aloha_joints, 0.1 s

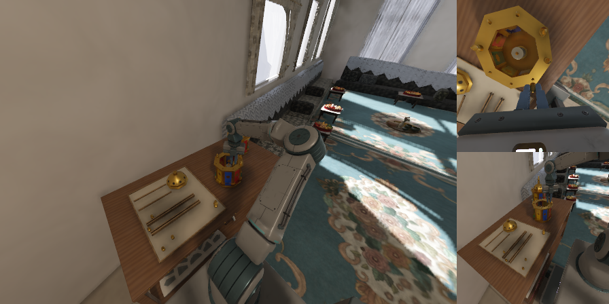R joints -91 -55 -108 97 -55 72 49, 440 -345 223, 0 0 -100, -79 -61 0, 11. Torso joints 531. Base. Camera -13 121 795, 58 -54 -61, -68 -74 1
[-1.594, -0.967, -1.878, 1.694, -0.957, 1.251, 0.858, 0.10, 0.531, 0.000, 0.000, 0.000]

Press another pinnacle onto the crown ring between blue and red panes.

[-1.594, -0.967, -1.881, 1.696, -0.961, 1.247, 0.859, 0.00, 0.531, 0.000, 0.000, 0.000]
